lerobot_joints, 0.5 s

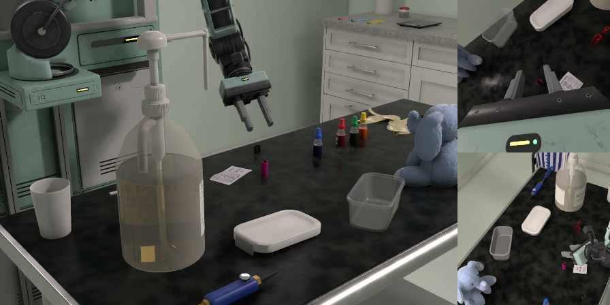R joints -71 47 8 117 -79 55 -10, 477 269 1032, 73 -16 -67, -32 -94 -12, 40. Torso joints 844. Camera 1455 -609 1458, -73 59 -35, 63 78 -1
{"j1.pos": -71.2, "j2.pos": 47.4, "j3.pos": 7.7, "j4.pos": 116.8, "j5.pos": -79.3, "j6.pos": 55.2, "j7.pos": -10.5, "grip.pos": 37, "t1.pos": 844.3}

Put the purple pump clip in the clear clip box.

{"j1.pos": -73.0, "j2.pos": 54.5, "j3.pos": 9.0, "j4.pos": 113.2, "j5.pos": -80.5, "j6.pos": 54.3, "j7.pos": -15.7, "grip.pos": 37, "t1.pos": 844.4}
